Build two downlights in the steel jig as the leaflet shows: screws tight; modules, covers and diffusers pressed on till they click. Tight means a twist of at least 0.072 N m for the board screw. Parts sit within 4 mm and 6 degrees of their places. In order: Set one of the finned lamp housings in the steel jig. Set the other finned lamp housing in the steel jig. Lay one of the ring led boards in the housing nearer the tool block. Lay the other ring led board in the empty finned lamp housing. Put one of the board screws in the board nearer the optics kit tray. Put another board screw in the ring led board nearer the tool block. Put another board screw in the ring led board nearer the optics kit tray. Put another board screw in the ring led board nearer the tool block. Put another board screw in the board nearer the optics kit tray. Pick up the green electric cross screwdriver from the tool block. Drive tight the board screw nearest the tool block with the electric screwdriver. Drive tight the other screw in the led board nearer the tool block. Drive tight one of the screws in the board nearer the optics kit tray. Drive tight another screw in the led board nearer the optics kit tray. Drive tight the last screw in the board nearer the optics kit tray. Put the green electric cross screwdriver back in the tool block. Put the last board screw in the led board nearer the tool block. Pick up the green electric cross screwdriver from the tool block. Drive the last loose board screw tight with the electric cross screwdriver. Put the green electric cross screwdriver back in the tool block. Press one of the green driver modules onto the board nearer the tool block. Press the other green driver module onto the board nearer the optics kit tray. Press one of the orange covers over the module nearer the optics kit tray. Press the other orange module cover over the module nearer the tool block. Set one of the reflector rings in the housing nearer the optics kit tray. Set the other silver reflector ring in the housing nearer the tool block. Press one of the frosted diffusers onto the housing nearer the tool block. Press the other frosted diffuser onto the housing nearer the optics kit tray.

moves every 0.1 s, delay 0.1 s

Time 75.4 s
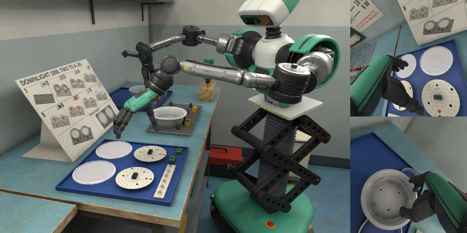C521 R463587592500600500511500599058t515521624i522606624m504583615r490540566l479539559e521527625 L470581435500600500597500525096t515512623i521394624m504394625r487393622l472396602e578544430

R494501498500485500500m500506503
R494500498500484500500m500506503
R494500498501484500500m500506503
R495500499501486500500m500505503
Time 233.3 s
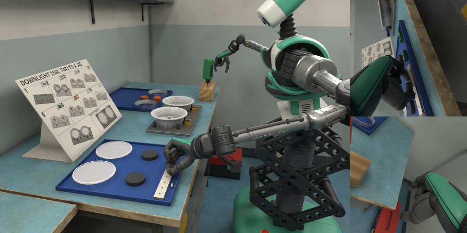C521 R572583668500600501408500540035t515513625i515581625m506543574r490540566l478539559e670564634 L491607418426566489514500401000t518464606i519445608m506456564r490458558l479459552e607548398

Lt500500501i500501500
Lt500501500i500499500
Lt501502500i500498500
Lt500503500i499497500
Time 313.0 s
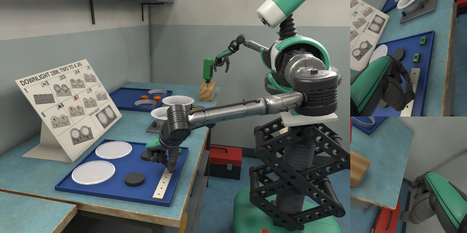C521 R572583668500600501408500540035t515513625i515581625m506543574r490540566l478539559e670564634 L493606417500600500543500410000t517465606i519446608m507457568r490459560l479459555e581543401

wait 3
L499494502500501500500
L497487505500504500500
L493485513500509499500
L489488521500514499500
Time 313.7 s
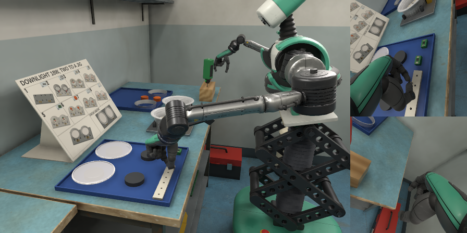C521 R572583668500600501408500540035t515513625i515581625m506543574r490540566l478539559e670564634 L492603419500600500540500408000t517465606i519446608m507457568r490459560l479459555e581542401

L486489527499517499500
L486488530499518499500e469491513
L488487534500519499500e470489515
L491487538500519499500
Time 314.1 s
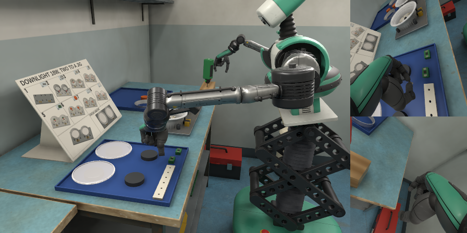C521 R572582668500600501408500540035t515513625i515581625m506543574r490540566l478539559e670564634 L486598430501600499516499401000t517465606i519446608m507457568r490459560l479459555e570540405

L495488541499518499500
L497488544500517499500
L501490544500517499500
L503492543500518499500
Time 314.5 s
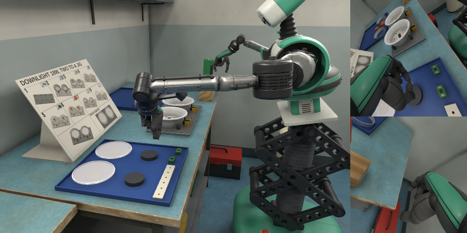C521 R572583668500600501408500540035t515513625i515581625m506543574r490540566l478539559e670564634 L484593448502600498490498401000t517465606i519446608m507457568r490459560l479459555e559537411

L504494539500518499500
L505496536500518498500e481493518
L506497533500519498500
L505498531500519499500
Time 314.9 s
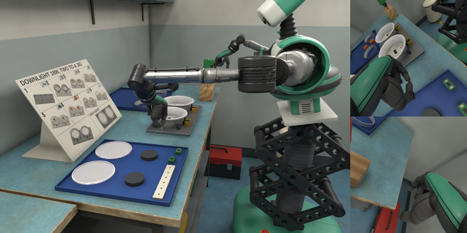C521 R572583668500600501408500540035t515513625i515581625m506543574r490540566l478539559e670563634 L486591464503600497464498407000t517465606i519446608m507457568r490459560l479459555e551535418

L506499530500519499500
L506499529500518499500
L506499530500518499500
L507499530500519499500
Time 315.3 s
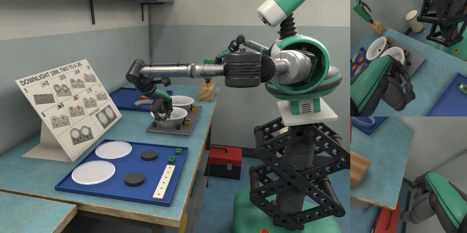C521 R572583668500600501408500540035t515513625i515581625m506543574r490540566l478539559e670563634 L488590475504600495443498418000t517465606i519446608m507457568r490459560l479459555e544534426

L507500530499519499500e484496525
L506501530499519499500e485495527
L506502531500519499500
L507504532500519498500
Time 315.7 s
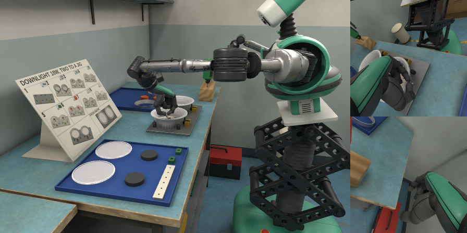C521 R572583668500600501408500540035t515513625i515581625m506543574r490540566l478539559e670563634 L491590488503600493422498437000t517465606i519446608m507457568r490459560l479459555e537533436

L507508532500518499500
L507513531500517499500
L505518523500513500500
L503521514500508500500e495507516
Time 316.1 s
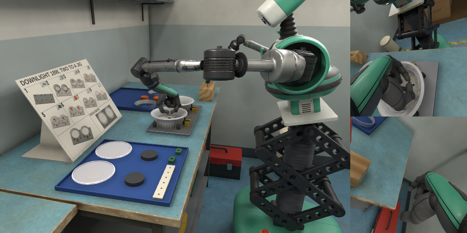C521 R572583668500600501408500540035t515513625i515581625m506543574r490540566l478539559e670563634 L494595503503600492407500462000t517465606i519446608m507457568r490459560l479459555e532535449

L501514505e497504508
L501505501500501500500e499500503
hold
hold
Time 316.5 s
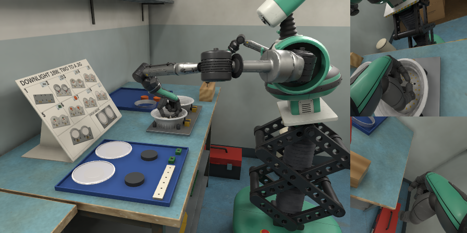C521 R572583668500600501408500540035t515513625i515581625m506543574r490540566l478539559e670563634 L494600505503600492406500467000t517465606i519446608m507457568r490459560l479459555e531537453

L501503500
L502507500
L502507500
L501505500
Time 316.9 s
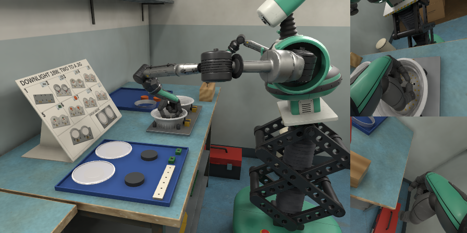C521 R572583668500600501408500540035t515513625i515581625m506543574r490540566l478539559e670563634 L495602505503600492406500467000t517465606i519446608m507457568r490459560l479459555e531537453

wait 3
L500500500
hold
L500501500
L500501500
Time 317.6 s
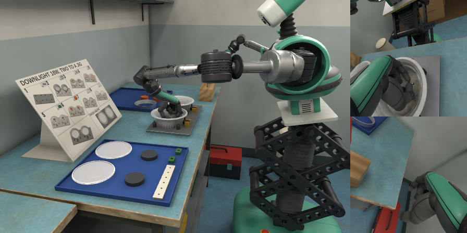C521 R572583668500600501408500540035t515513625i515581625m506543574r490540566l478539559e670563634 L495603505503600492406500467000t517465606i519446608m507457568r490459560l479459555e531538453

L500502500
L500502500
L500502500
hold
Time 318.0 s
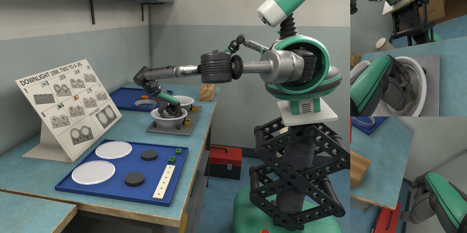C521 R572583668500600501408500540035t515513625i515581625m506543574r490540566l478539559e670563634 L495603505503600492406500467000t517465606i519446608m507457568r490459560l479459555e531538453

hold
hold
L500501499
L500502499
hold
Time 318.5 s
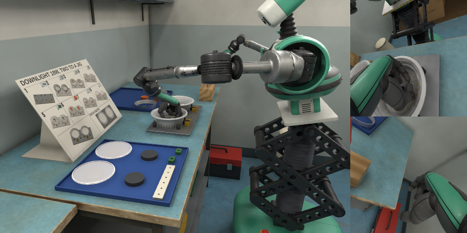C521 R572583668500600501408500540035t515513625i515581625m506543574r490540566l478539559e670563634 L495604505503600492406500467000t517465606i519446608m507457568r490459560l479459555e531539453

hold
hold
Lt500499500i500502499
Lt500499500i500501500
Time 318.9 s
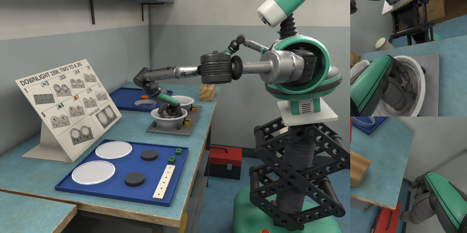C521 R572583668500600501408500540035t515513625i515581625m506543574r490540566l478539559e670563634 L495604505503600492406500467000t517465606i519446608m507457568r490459560l479459555e531539453

Lt500501500i500499500
Lt500502500i500498500
Lt500503500i500497500
Lt500503500i499494500m500500501r500500501l500500501
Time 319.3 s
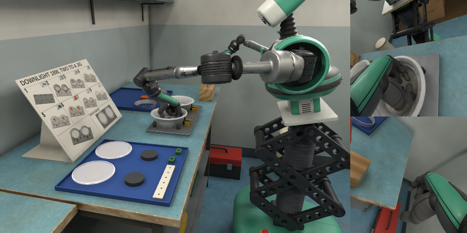C521 R572583668500600501408500540035t515513625i515581625m506543574r490540566l478539559e670563634 L495604505503600492406500467000t517466606i519445608m507457568r490459560l479459555e531539453

Lt500501500m500500502r500500502l500500502
Lt500499500
Lm500500502r500500502
Lm500500502r499500502l500500502
Lm500500502
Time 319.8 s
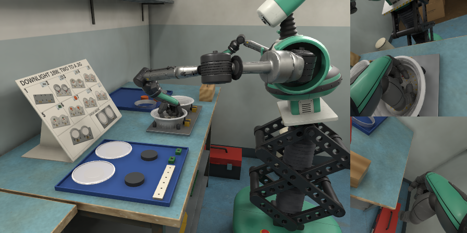C521 R572583668500600501408500540035t515513625i515581625m506543574r490540566l478539559e670563634 L495604505503600492406500467004t517467606i518439608m507457571r490459563l478460557e531539453

Lm499500502r500500502
L501499500m499500502l500501501
Lm500500502
L500498500r500501501
L500496500l501501501
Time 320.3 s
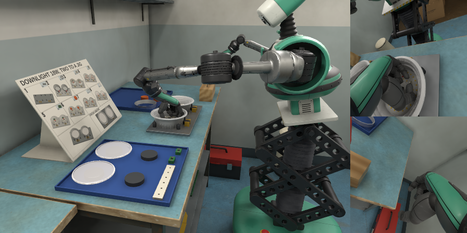C521 R572583668500600501408500540035t515513625i515581625m506543574r490540566l478539559e670563634 L495604505503600492406500467004t517467606i518439608m506457573r490459565l478460559e531539453

L500494500
L500493501
L500492502
L500491502
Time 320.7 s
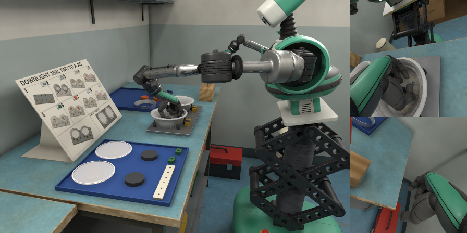C521 R572583668500600501408500540035t515513625i515581625m506543574r490540566l478539559e670563634 L495602505503600492406500467004t517467606i518439608m507457574r490460566l479461560e531538453

L500493502
L500496501
hold
hold
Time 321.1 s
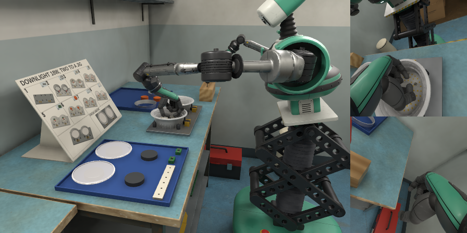C521 R572583668500600501408500540035t515513625i515581625m506543574r490540566l478539559e670563634 L495599506503600492406500467004t517467606i518439608m507457574r490460566l479461560e531537453

hold
Rt500499500i501502501
Rt500494500i501508501m500501511r500499505l501499501
Rt500485501i504514501m499510532r499502525l502497513
Rt501479499i505520499m498538547r497527550l499509538
Rt501481498i505514499m498560539r496559549l493541547
Ri503510497m499545520r498559530l491565530
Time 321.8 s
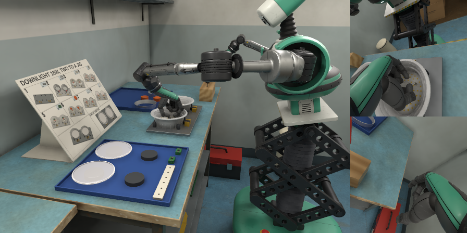C521 R572583668500600501408500540060t515499626i518596626m505552606r489541592l480536574e670563634 L495599506503600492406500467004t517467606i518439608m507457574r490460566l479461560e531537453

Rm500527503r500537508l494557506
Rm500512499r501516499l498531493
Rr500509499l500510495
Rl500504498
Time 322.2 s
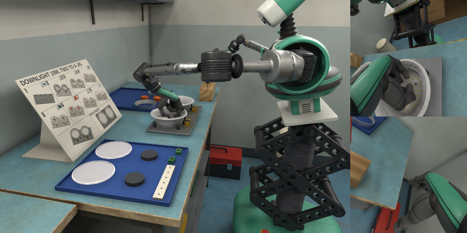C521 R572583668500600501408500540096t516488623i521602625m504602626r487600623l472601604e670563634 L495600506503600492406500467004t517467606i518439608m507457574r490460566l479461560e531537453

Rr500504499
hold
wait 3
L500498499
L499490498500498500500
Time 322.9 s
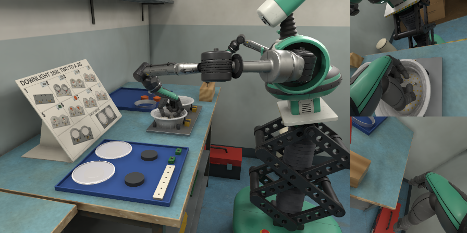C521 R572583668500600501408500540096t515488623i521601626m504606625r487607622l472604602e670563634 L495599506503600492406500467004t517467606i518439608m507457574r490460566l479461560e531537453

L498482496500494500500
L496484491500489501500e504491487
L494491486500484501500e506492482
L493495483500481501500
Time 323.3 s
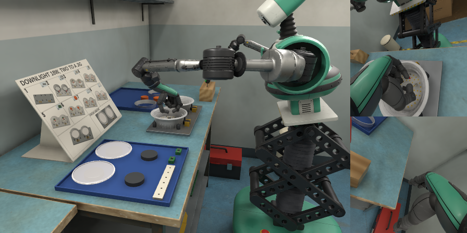C521 R572583668500600501408500540096t515488623i521601626m504606625r487607622l472604602e670563634 L494594503503600492410499456004t517467606i518439608m507457574r490460566l479461560e532535450

L493496482500480501500
L493496483500480501500
L493496483500480501500
L492496483500480501500
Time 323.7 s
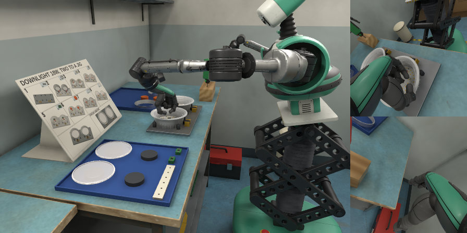C521 R572583668500600501408500540096t515488623i521601626m504606625r487607622l472604602e670563634 L491593497504600493424498435004t517467606i518439608m507457574r490460566l479461560e535534441

L492496483500480501500
L493496483500480501500
L493496483500480501500e512496481
L493496483500480501500
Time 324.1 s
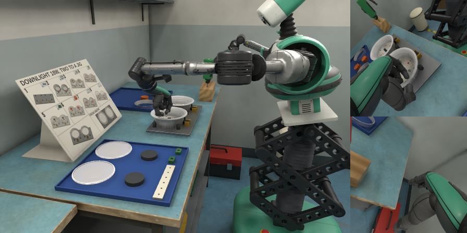C521 R572583668500600501408500540096t515488623i521601626m504606625r487607622l472604602e670563634 L488591489505600494449497414004t517467606i518439608m507457574r490460566l479461560e540534432

L493496483500480501500
L492496483500480501500
L492496483500480501500
L493496483500480501500
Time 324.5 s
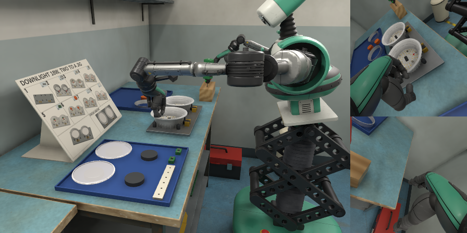C521 R572583668500600501408500540096t515488623i521601626m504606625r487607622l472604602e670564634 L484589482505600496476497403004t517467606i518439608m507457574r490460566l479461560e545533425

L493496483499480501500
L493496483499480501500
L493496483500481501500e514497487
L493496483500481501500
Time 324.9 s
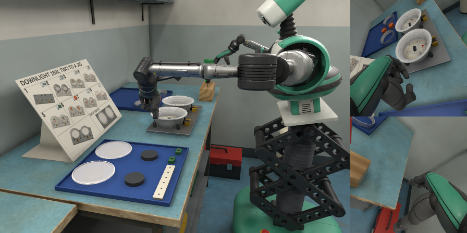C521 R572583668500600501408500540096t515488623i521602626m504606625r487607622l472604602e670564634 L481588475505600496506496400004t517467606i518439608m507457574r490460566l479461560e551534418

L492495483500480501500
L492496483500480501500
L493496483500480501500
L493496483499480501500
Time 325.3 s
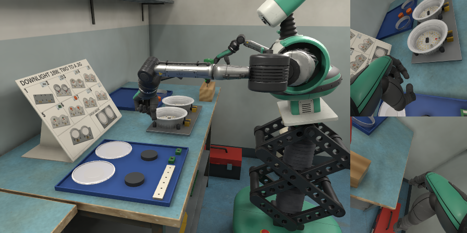C521 R572583668500600501408500540096t515488623i521602626m504606625r487607622l472604602e670563634 L478586468505600498530497405004t517467606i518439608m507457574r490460566l479461560e557533413

L493496483499480502500
L492496484500480502500
L492496483500480501500
L493496483500481501500
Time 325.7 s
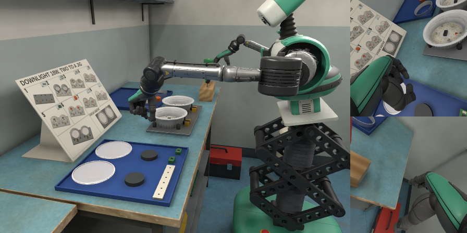C521 R572583668500600501408500540096t515488623i521602625m504606625r487607622l472604602e670563634 L475585461503600499560497420004t517467606i518439608m507457574r490460566l479461560e562534410

L493496483499480501500
L493496483499480501500
L493496484499480501500
L493496483500480501500
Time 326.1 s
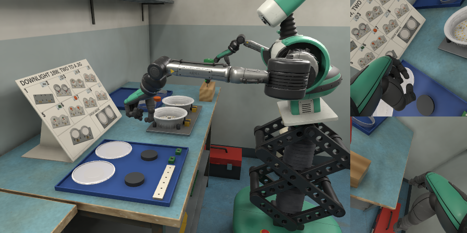C521 R572583668500600501408500540096t515488623i521602625m504606625r487607622l472604602e670563634 L472583453503600500580498440004t517467606i518439608m507457574r490460566l479461560e566535407

L492496483500480501500
L492496483499480501500
L493496484499480501500
L493496484500481501500
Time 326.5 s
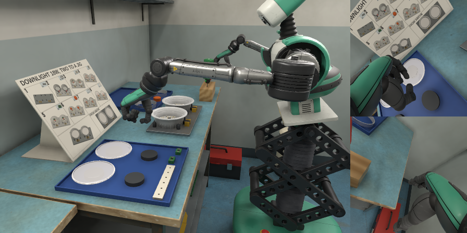C521 R572583668500600501408500540096t515488623i521602625m504606625r487607622l472604602e670563634 L468582446502600500594498466004t517467606i518439608m507457574r490460566l479461560e568536406

L493497485500482501500
L495498487499485501500
L496498491499489501500
L498498495499494501500e500497499
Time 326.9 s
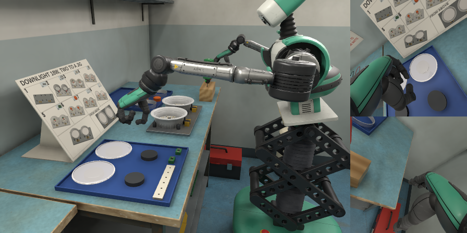C521 R572583668500600501408500540096t515488623i521602625m504606625r487607622l472604602e670563634 L466580440500600500599500490004t517467606i518439608m507457574r490460566l479461560e569536406

Le500497500
L500500500500500500500
L500501500
hold
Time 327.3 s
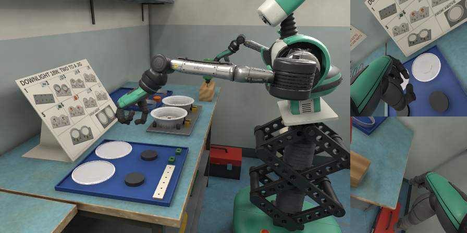C521 R572583668500600501408500540096t515488623i521602625m504606625r487607622l472604602e670563634 L465580440500600500600500493004t517467606i518439608m507457574r490460566l479461560e569535406

hold
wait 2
R498498499499500501500
R495496497498500503500
R490493494497500505500e500496502
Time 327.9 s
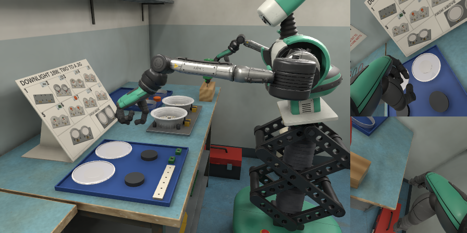C521 R572582667499600500408499540096t515488623i521602625m504606625r487607622l472604602e670563634 L465580440500600500600500493004t517467606i518439608m507457574r490460566l479461560e569535406

R485490490496501507500e501493503
R481487486494501509500e498489505
R477483483491501511500e499489505
R473480479488501513500e498486506
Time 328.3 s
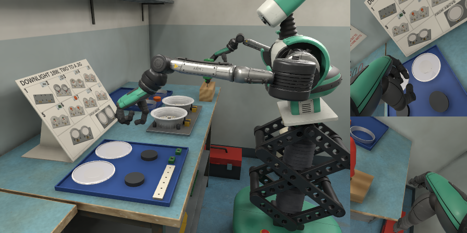C521 R565578662488599492409493542096t515488623i521602625m504607625r487607622l472604602e670561636 L465580440500600500600500493004t517467606i518439608m507457574r490460566l479461560e569536406

R470477474486501515500e498485506
R466472469482501517500e497483507
R464468464478501518500e494483508
R464464461474501518500e491483509
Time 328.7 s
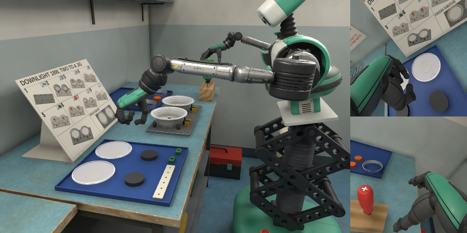C521 R551567650467590471413483546096t515488623i521602625m504607625r487607622l472604602e668554639 L465580440500600500600500493004t517467606i518439608m507457574r490460566l479461560e569536406

R464461457470501518500e490482510
R465457455465501517500e488483510
R466454455460502516500e484482510 Le500497500
R468452458455502515500e482483510 Le500498499
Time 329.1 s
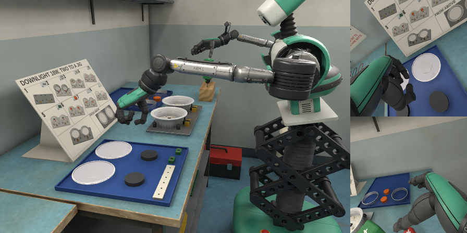C521 R535549630449558437417487555096t515488623i521602625m504607625r487607622l472604602e664547643 L465580440500600500600500493004t517467606i518439608m507457574r490460566l479461560e569535406

R470453463449502513500e479486510 Le500500499
R471453470445502510500e477489509
R473457480441503507500e474490510 Le500501499
R474465490437504505500
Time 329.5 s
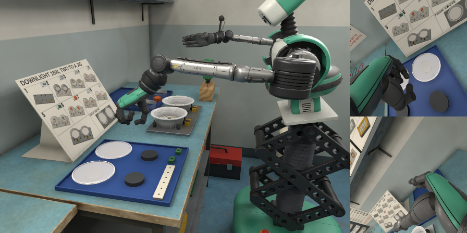C521 R522527615441493419420518557096t515488623i521602625m504607625r487607622l472604602e655540647 L465580440500600500600500493004t517467606i518439608m507457574r490460566l479461560e569535406

R475476501434506502500
R475492512431507499500
R476510522428509496500
R480530527425512494500e470509504
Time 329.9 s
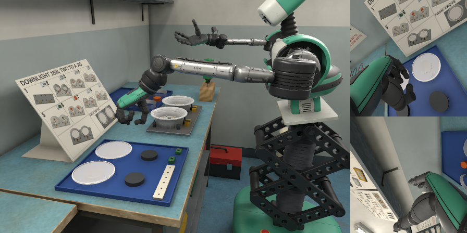C521 R513517617436437456423556531096t515488623i521603625m504607625r487607622l472604602e643539650 L465580439500600500600500493004t517467606i518439608m507457574r490460566l479461560e569535406

R485547529426516491500e472514502 Le500499500
R491552529434518489500e478515502
R498547529442519488500
R504543525451518487500
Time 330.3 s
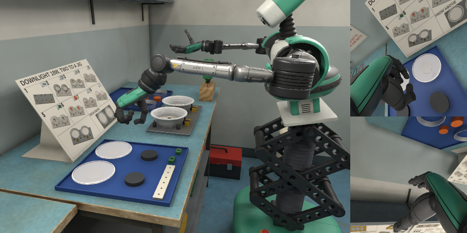C521 R505536634428450548433569472096t515488623i521603625m504607625r487607622l472604602e632543652 L465580440500600500600500493004t517467606i518439608m507457574r490460566l479461560e569535406

R507536520458517487500
R510532517462517486500
R512527514466516484500
R515522508469514483500
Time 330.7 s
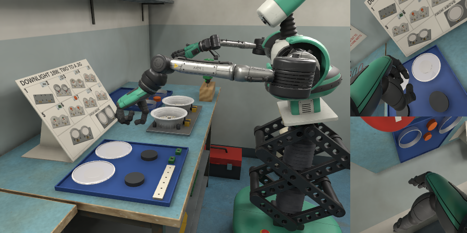C521 R509553643440502580437559450096t515488623i521603625m504607625r487607622l472604602e627544652 L465580439500600500600500493004t517467606i518439608m507457574r490460566l479461560e569535406

R517519500470511483500
R519516492470509483500e494503500
R520512486471506483500e492504499
R520508480472504484500
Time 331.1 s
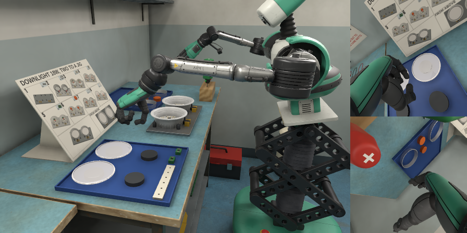C521 R517563643459550576442550436096t515488623i521603625m504607625r487607622l472604602e624544652 L465580439500600500600500493004t517467606i518439608m507457574r490460566l479461560e569535406

R521503477474502484500
R521498475475500485500
R521493474477498486500
R521489475478496487500
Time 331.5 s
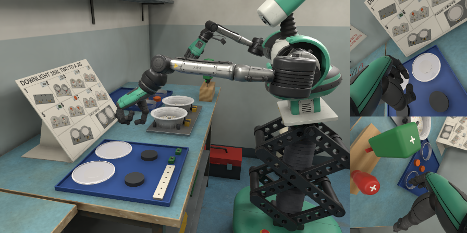C521 R527565632475581553451536421096t515488623i521603625m504607625r487607622l472604602e622544651 L465580439500600500600500493004t517467606i518439608m507457574r490460566l479461560e569534406

R521487476480495487500
R520485478482494489500
R519484480483494490500
R518483483485494491500
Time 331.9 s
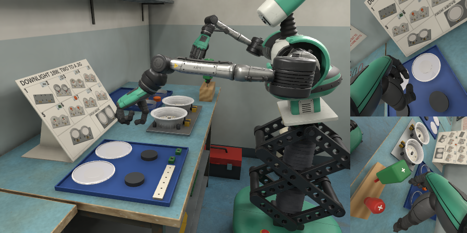C521 R535560623486595530461522411096t515488623i521603625m504607625r487607622l472604602e620544651 L465580440500600500600500493004t517467606i518439608m507457574r490460566l479461560e569534406

R517484485487493493500
R515484488489493494500
R513486491490494495500
R511488493492496496500e495503499
